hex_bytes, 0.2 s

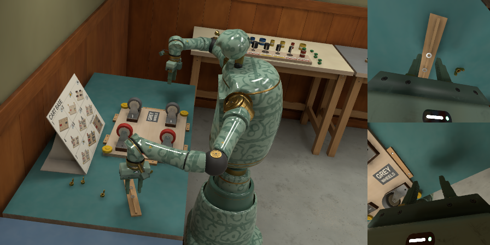R 38 916 2018, -1 100 0, 35 0 94, 52. L -78 1021 1190, 0 100 0, -96 0 -26, 35. Base. Camera 1073, 6 50 86, 99 -12 0

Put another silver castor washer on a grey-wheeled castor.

8008008008008008008788008048CA800800800AE8800800800
